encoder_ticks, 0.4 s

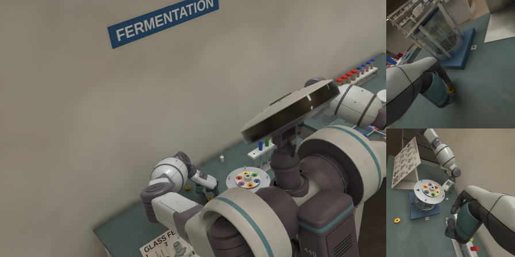R joints -10 69 32 117 96 -74 -33, 477 -489 329, 0 0 -100, 67 74 0, 6, tips 24 39 133, 26 77 135, 8 54 93. L joints 79 1 -96 45 118 -67 -105, 689 -182 21, 8 -9 -99, 71 71 -1, 10, tips 22 -38 153, 23 -80 155, 9 -55 80. Torso joints 543. Base. Camera -489 624 1378, 70 -46 -55, -61 -79 -12
1931,2829,2418,3377,3136,1202,1669,6,24,39,133,26,77,135,8,54,93,2952,2057,960,2556,3389,1281,849,10,22,-38,153,23,-80,155,9,-55,80,543,0,0,2048

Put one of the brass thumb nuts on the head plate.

1931,2829,2418,3378,3135,1202,1670,6,24,39,133,26,77,136,8,55,92,2973,2080,970,2610,3382,1277,887,0,23,-43,152,24,-75,153,9,-55,79,543,0,0,2048
